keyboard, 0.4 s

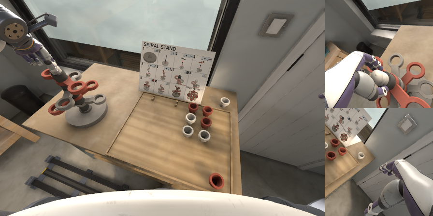R 450 245 179, 0 100 0, 0 0 100, 96, tips 15 -12 123, 21 106 124, 4 106 125, -13 107 122, -28 104 102. L -437 296 433, 3 100 2, 67 0 -74, 40, tips 15 -20 124, 24 -74 125, 6 -74 125, -10 -40 66, -22 -39 59. Base. Head 0 52. Camera 594, 0 79 62, 100 0 0

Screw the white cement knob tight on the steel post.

L> a1 f1 e1 x11 thumb 0 -5 0 index 0 5 0 middle 0 4 0
